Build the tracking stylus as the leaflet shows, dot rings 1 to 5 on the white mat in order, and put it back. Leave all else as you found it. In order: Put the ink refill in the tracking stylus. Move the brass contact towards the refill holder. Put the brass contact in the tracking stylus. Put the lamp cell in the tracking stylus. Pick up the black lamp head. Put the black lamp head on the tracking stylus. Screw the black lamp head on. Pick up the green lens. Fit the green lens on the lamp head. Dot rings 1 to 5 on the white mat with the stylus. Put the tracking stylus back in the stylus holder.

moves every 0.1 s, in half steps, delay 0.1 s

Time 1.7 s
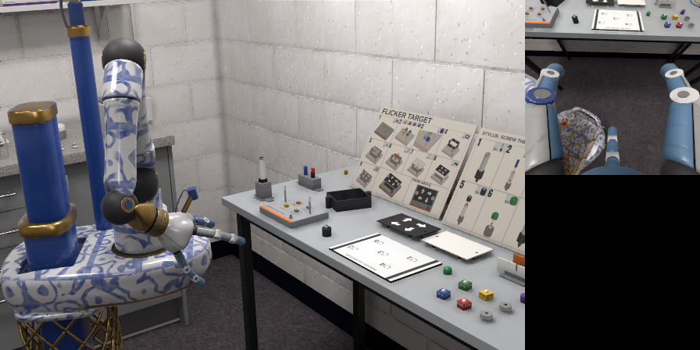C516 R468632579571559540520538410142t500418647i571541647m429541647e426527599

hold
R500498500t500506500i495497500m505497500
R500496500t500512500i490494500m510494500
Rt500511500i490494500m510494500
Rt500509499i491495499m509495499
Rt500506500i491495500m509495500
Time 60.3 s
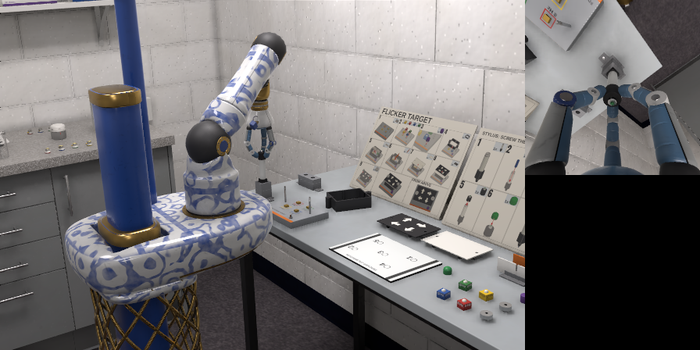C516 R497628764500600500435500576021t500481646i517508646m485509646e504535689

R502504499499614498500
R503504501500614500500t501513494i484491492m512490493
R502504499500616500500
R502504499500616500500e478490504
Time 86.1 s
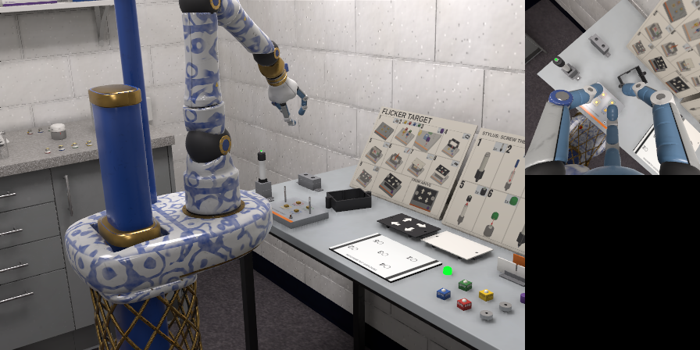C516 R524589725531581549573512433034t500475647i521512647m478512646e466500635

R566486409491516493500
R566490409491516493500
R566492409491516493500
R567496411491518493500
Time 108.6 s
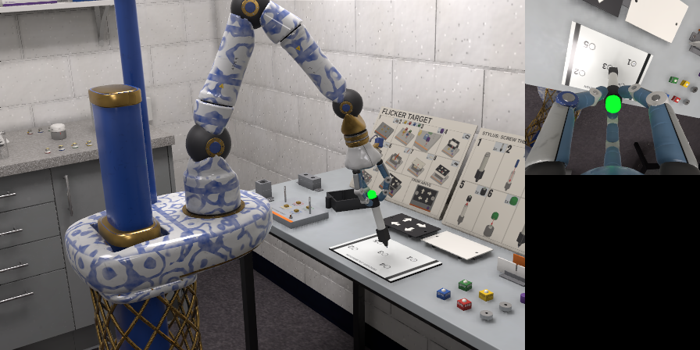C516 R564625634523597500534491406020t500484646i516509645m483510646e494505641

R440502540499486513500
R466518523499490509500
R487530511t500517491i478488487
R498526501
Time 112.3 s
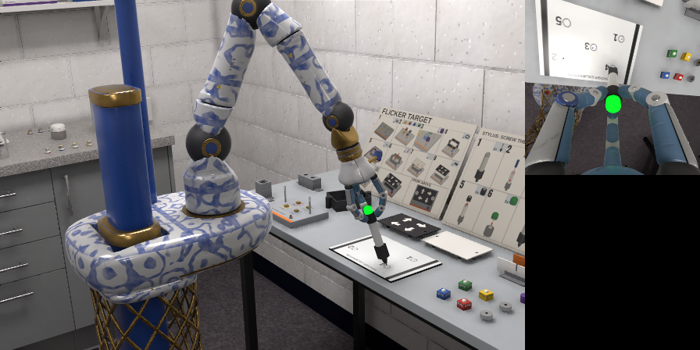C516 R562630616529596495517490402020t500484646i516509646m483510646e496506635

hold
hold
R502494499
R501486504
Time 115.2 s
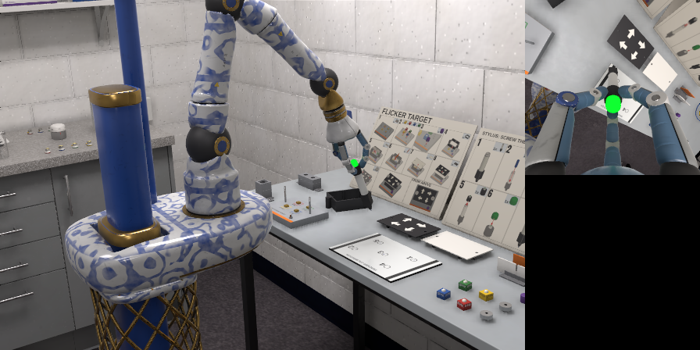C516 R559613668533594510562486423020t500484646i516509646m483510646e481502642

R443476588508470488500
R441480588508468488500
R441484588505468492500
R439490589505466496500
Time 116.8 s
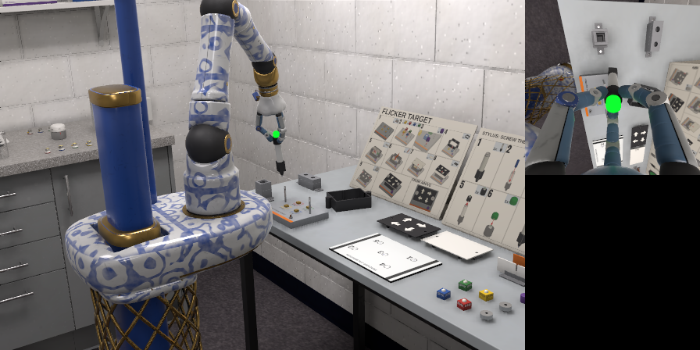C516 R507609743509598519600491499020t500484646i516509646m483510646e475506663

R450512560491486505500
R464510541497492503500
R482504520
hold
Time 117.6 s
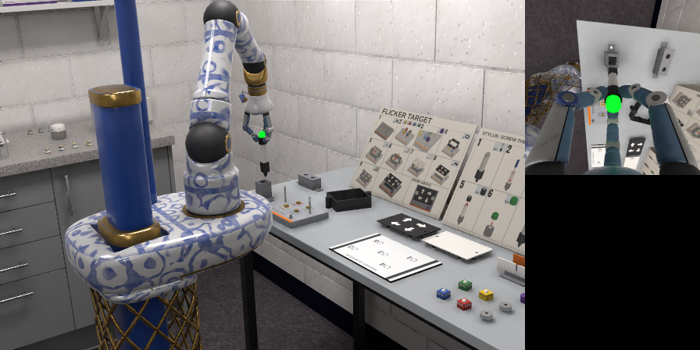C516 R498612754504599514600495508020t500484646i516509646m483510646e476512676

R485514523504500500500
R487524522
R495530515502502499500
R498532507
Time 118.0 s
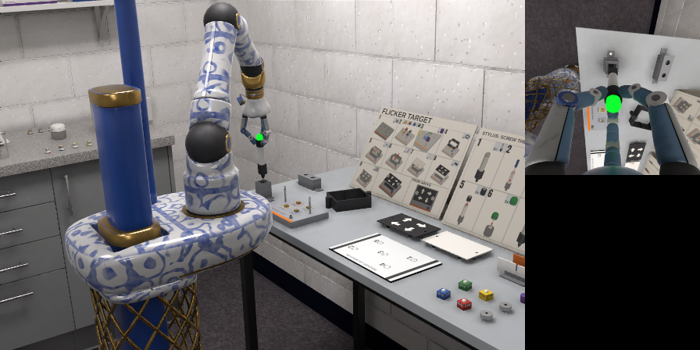C516 R495615758504599515600495508020t500484646i516509646m483510646e476514678

R500530506
R501522502
R501514502
R500506500
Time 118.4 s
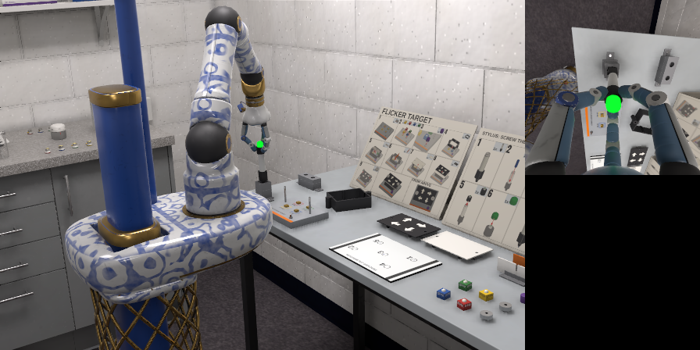C516 R496621759504599515600494507020t500484646i516509646m483510646e476517682

R500504500
R500504500
R500504500
hold
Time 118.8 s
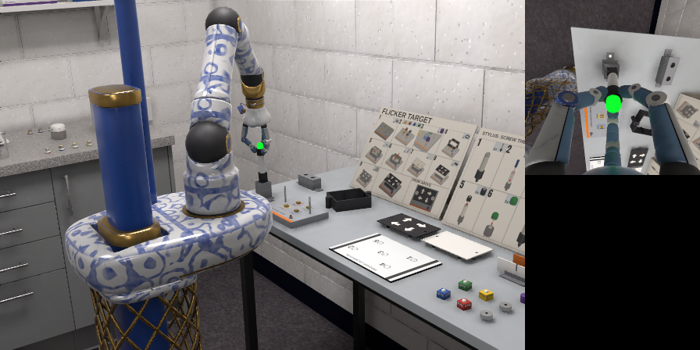C516 R496622760504599516600494507020t500484646i516509646m483510646e476517683

R499502498
R499502496
Rm523485484
R500502496
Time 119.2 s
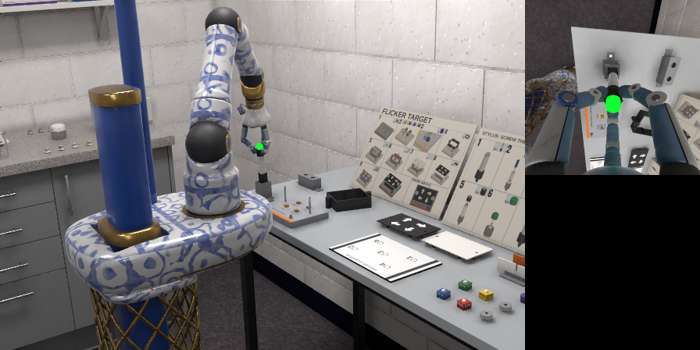C516 R495623759504599516600494507020t500484646i516509646m484510646e476517683

R500502496
R499502498498500501500
R501504504496500501500
R503504507493500503500
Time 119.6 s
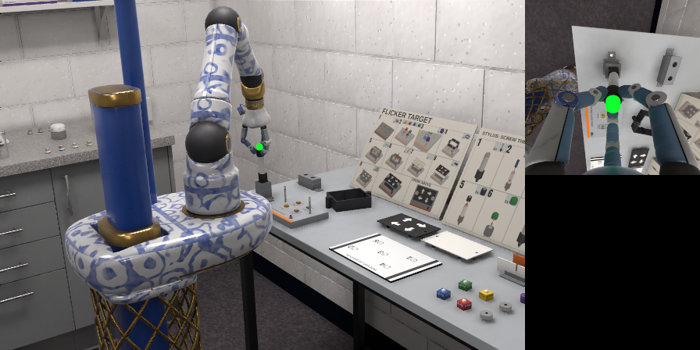C516 R495623759504599515600495507020t500484646i516509646m483510646e476517682

R504504509491500504500
R503506514490500502500
R503508514490500502500
R504508509492500501500
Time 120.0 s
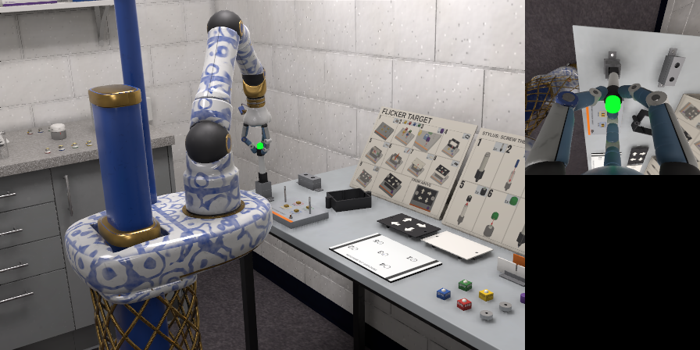C516 R496623761503600510600497507020t500483646i516509645m483510645e477520686

hold
hold
R500500494506500500500
R498490488512498498500
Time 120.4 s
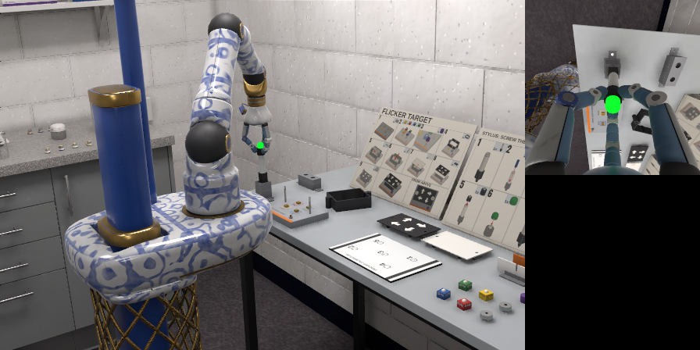C516 R496623761502600507600497507020t500483646i516509645m483510645e477521688

R496478484512498498500
R497464486509500496500
R500456489506500498500
R504454488
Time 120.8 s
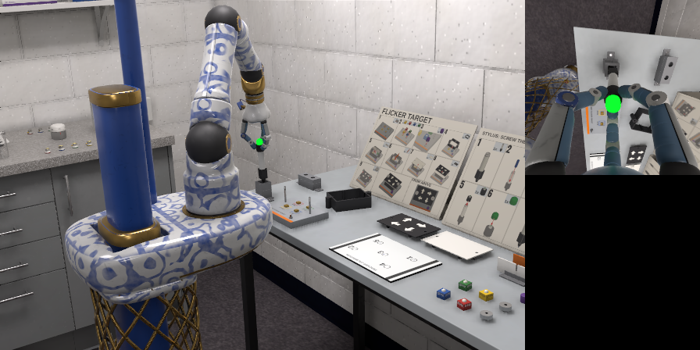C516 R495618759504599515600494508020t500483646i516509646m483510645e476516681

R510466481
R515482477m522485485
R511492483
hold
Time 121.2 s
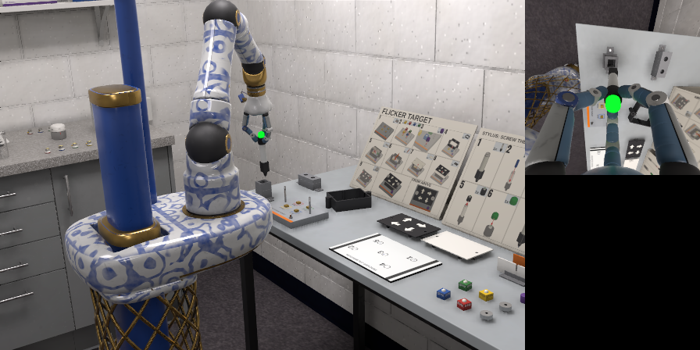C516 R498612755504599516600494508020t500483646i516509646m483510645e476512676

hold
hold
hold
R493506511501502502500
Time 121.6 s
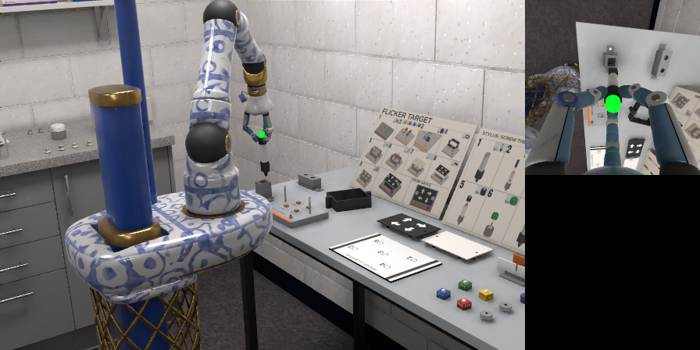C516 R498612755504599516600494508020t500483646i516509646m483510645e476512675

R486514520
R486524520501502502500
R492530514
R498532507
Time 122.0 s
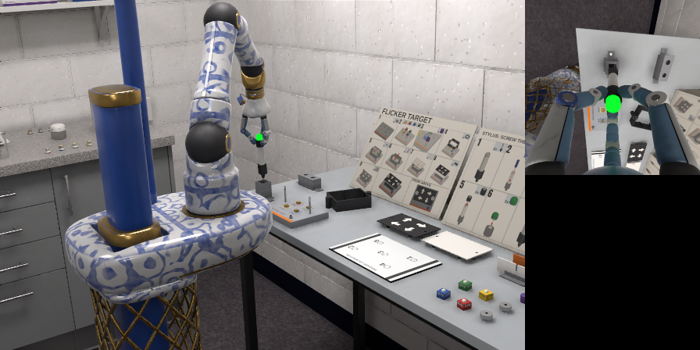C516 R495615758503599516600496507020t500483646i516509646m483510645e476514678

R502530506
R501522502
R501516502
hold
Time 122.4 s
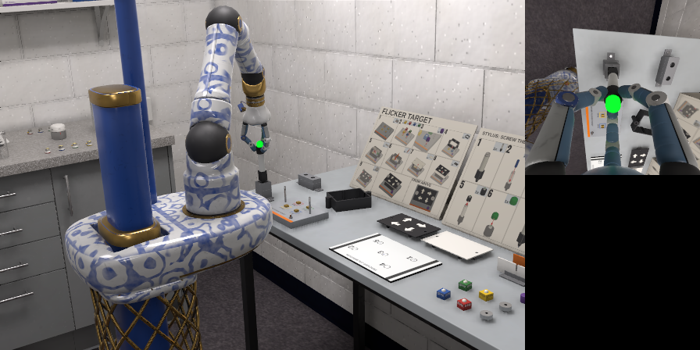C516 R495621759503599516600496507020t500483646i516509646m483510645e476516682

R500504500
hold
R500504500
R500504500
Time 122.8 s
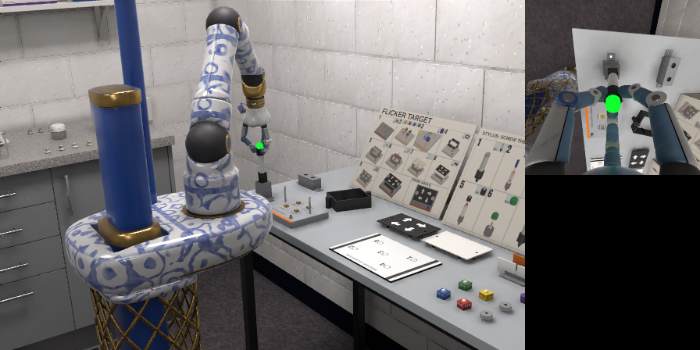C516 R495622759503599516600496507020t500483646i516509646m483510645e477517682

hold
R500500496
R500500496
R499502496
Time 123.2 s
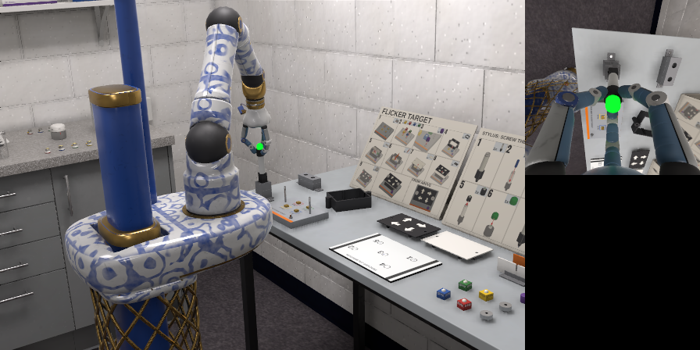C516 R495623759503599516600496507020t500483646i516509646m483510646e477517682

R499502496
R499502498496500501500
R501502502494500502500
R503504507494500502500
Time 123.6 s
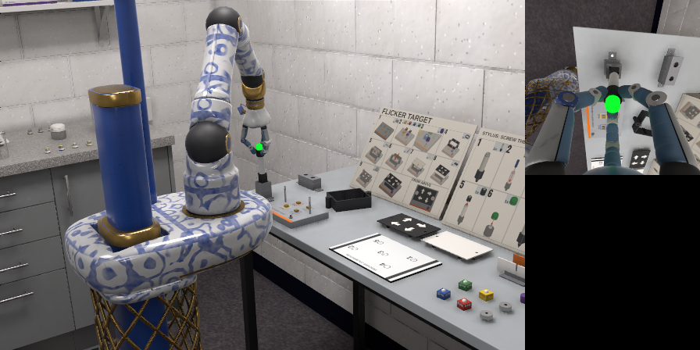C516 R495623759503599515600496507020t500483646i516509645m483510646e477517682

R504504509492500501500
R503506514488500502500
R503508514488500502500
R504508509493500503500
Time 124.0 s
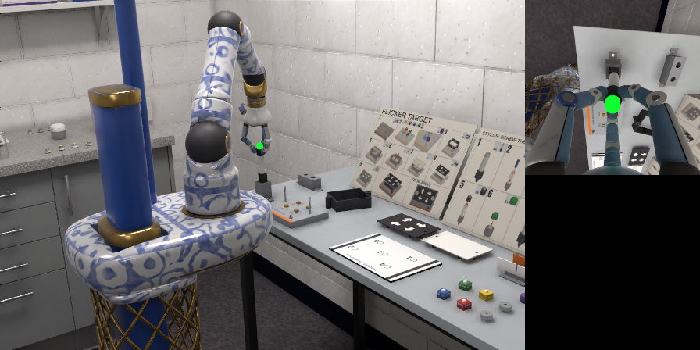C516 R496623761501600509600498507020t500483646i516509645m483509645e477520686

hold
hold
hold
R498500494506498498500
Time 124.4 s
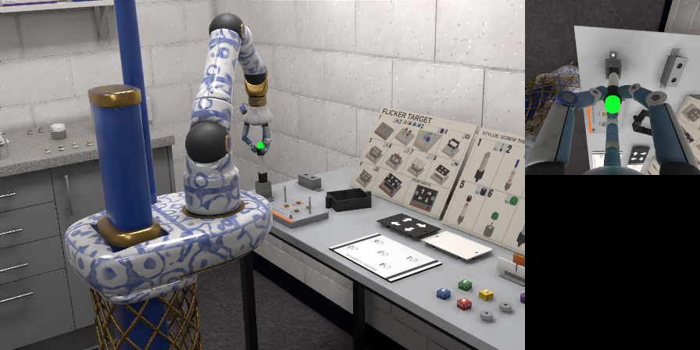C516 R496623761501600507600499507020t500483646i516509645m483509645e478521688

R498490488511498496500
R496478484514498497500
R497464486510498498500
R500456487
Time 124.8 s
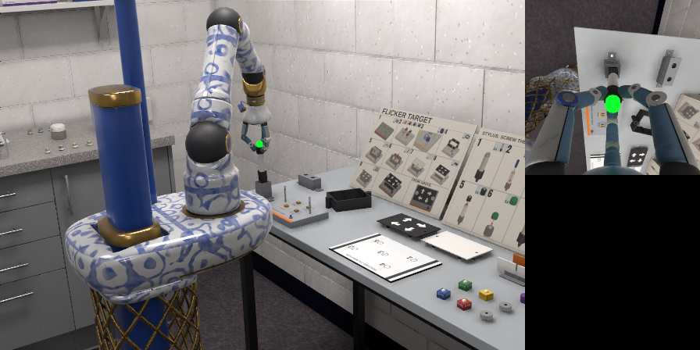C516 R495620759503599515600496508020t500483646i516509645m483509645e477517683

R503454486502500499500
R510466481
R515480477
R511492485
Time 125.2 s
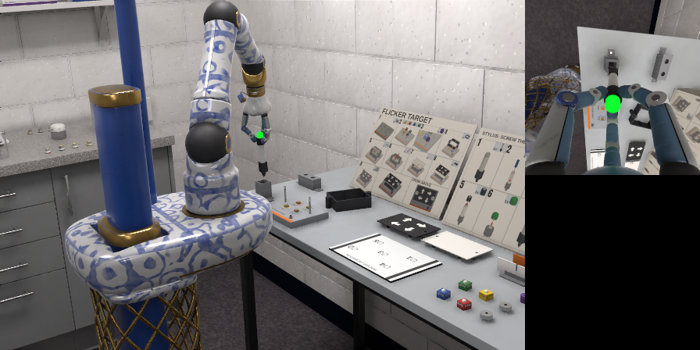C516 R497612756503599516600496508020t500483646i516509645m483509645e476513676

hold
hold
hold
hold
R493506509498502501500
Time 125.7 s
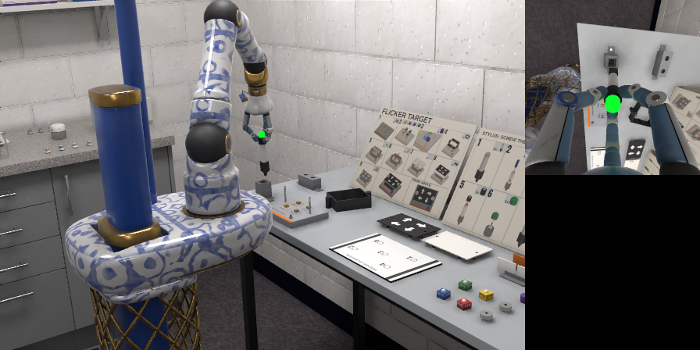C516 R498612755503599516600496508020t500483646i516509645m483509645e476512675

R484514519498504501500
R486524520
R492530514501502502500m522486486
R498530507
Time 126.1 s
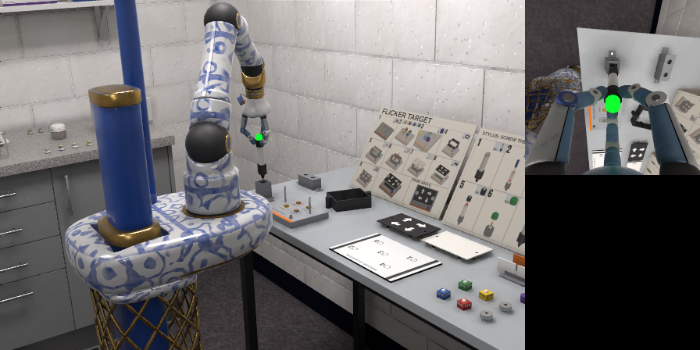C516 R495615758503599515600496506020t500483646i516509645m483509645e476514678

R502528506
R501522504
R501516502
R500508500
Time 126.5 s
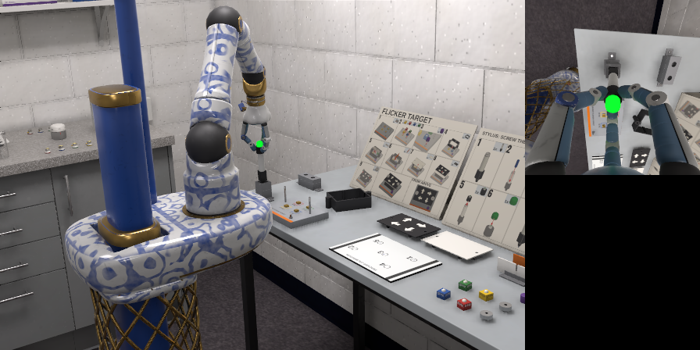C516 R495621759502599515600497506020t500483646i516509645m483509646e477517682

hold
R500502500
R500504500
hold
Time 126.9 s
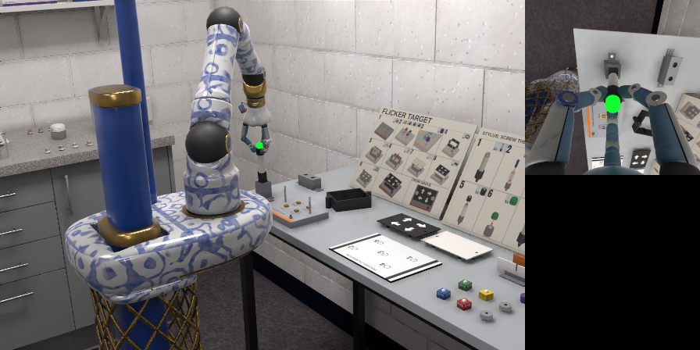C516 R495622759502599515600497506020t500483646i516509645m483509646e477517682

R499502498
R499502496
R498500494
R498500494
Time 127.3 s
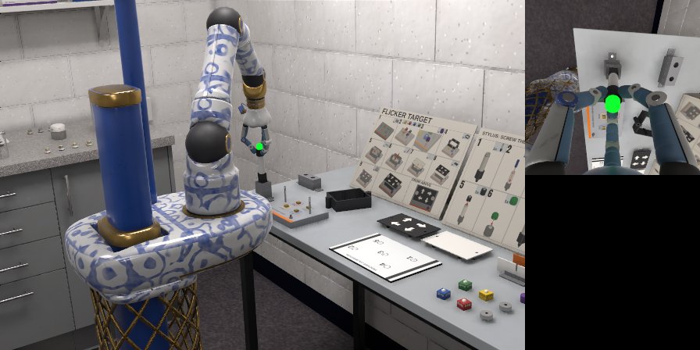C516 R495623759502599515600497506020t500483646i516509645m483509646e477517682

hold
R500500500498500501500
R501502504496500500500
R502502506494500500500
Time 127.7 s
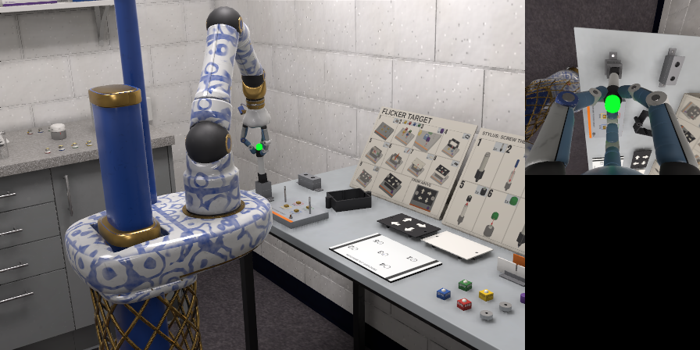C516 R495623758502599515600497506020t500483646i516509645m483509646e477517682

R504502509493500503500
R504500511491500504500
R503502514488500502500
hold
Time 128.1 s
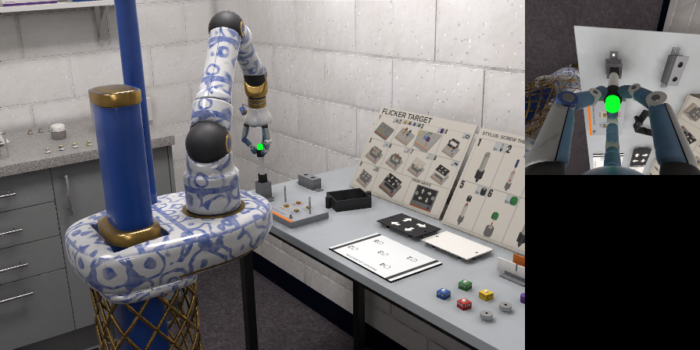C516 R496623760501600508600499506020t500483646i516509645m483509646e478520686

hold
R502498499
hold
hold
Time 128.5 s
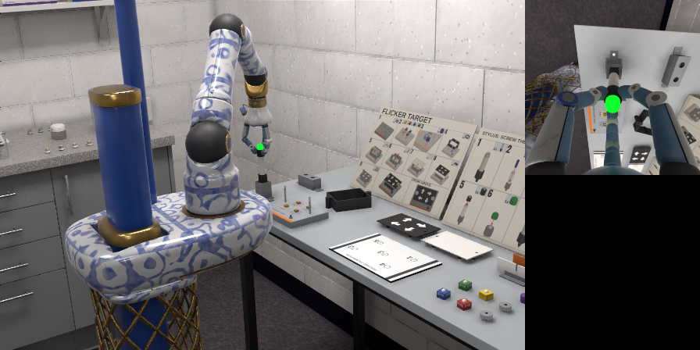C516 R496624761500600506600499506020t500483646i516509645m483509646e478522688

R501502504496500501500
R502506510491500504500
R502512512491500504500
R503514507494500502500
